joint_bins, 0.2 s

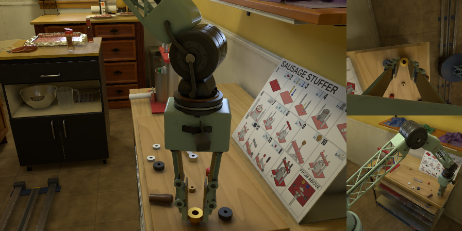R joints 29 48 90 0 42 -104, 787 -420 917, 0 0 -100, -97 25 0, 31. Torso joints 147. Base. Camera 656 -946 1378, 14 90 -41, 99 -16 -1

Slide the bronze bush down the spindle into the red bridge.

126 123 129 128 132 130 0 128 128 128 128
